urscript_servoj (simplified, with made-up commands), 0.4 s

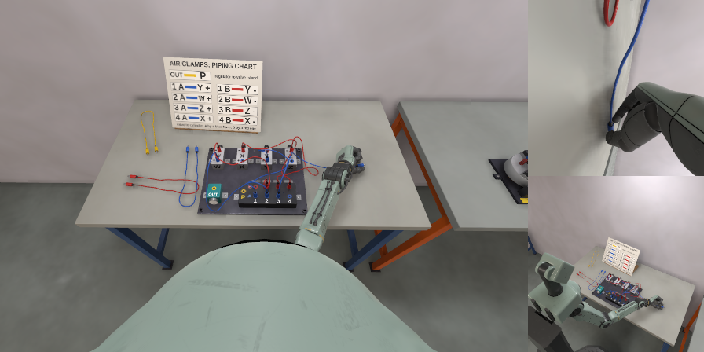R joints 27 20 70 -22 -26 -44, 696 -397 18, 16 -83 -53, 98 17 3, 10, tips 19 36 149, 21 76 150, 8 53 90, -13 48 80. Torso joints 703. Base. Head 0 56. Camera 101 0 811, 56 0 -83, 0 -100 0
servoj([0.4781, 0.3519, 1.2207, -0.3871, -0.4541, -0.7606])
rq_move(233)
set_thumb([0.019, 0.036, 0.149])
set_index([0.021, 0.076, 0.150])
set_middle([0.008, 0.053, 0.090])
set_ring([-0.013, 0.048, 0.080])
set_torso([0.703])
set_base([0.000, 0.000, 0.0000])
set_head([0.0014, 0.9773])

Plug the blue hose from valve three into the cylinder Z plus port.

servoj([0.4699, 0.3475, 1.1831, -0.4809, -0.4001, -0.6920])
rq_move(232)
set_thumb([0.019, 0.035, 0.148])
set_index([0.020, 0.077, 0.150])
set_middle([0.007, 0.052, 0.089])
set_base([0.000, 0.000, 0.0002])
